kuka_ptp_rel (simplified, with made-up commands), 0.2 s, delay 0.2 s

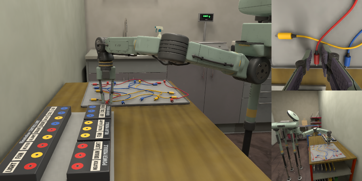R joints -20 105 97 76 76 91 35, 802 -165 26, 0 7 -100, -100 -2 0, 22. Torso joints 611. Base. Camera 768 894 357, -9 -96 -27, -100 9 0

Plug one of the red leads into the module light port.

PTP_REL {A1 -0.21, A2 -0.04, A3 -0.22, A4 0.30, A5 0.07, A6 -0.58, A7 -0.66}
GRIP(12.1)
